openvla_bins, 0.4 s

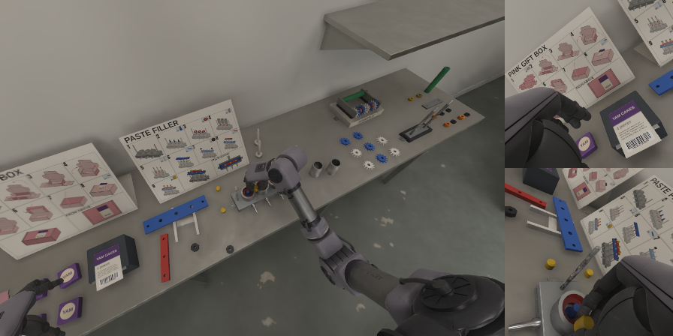R 14 76 754, 1 54 84, -97 -19 13, 12, tips 15 33 124, 21 59 126, 5 60 125, -12 43 56, -28 41 51. L -456 327 456, 0 53 85, 56 70 -44, 96, tips 15 12 123, 26 -105 124, 5 -106 125, -16 -106 122, -40 -102 103. Base. Head -34 58. Camera 776, 0 -53 -85

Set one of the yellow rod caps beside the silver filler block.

108 199 109 124 84 58 0 128 127 129 128 128 128 128 128 128 128 128 128 128 128 128 128 128 128 128 128 128 255 128 128 128 128 128 128 128 128 128 128 128 128 128 128 128 128 128 128 128 128
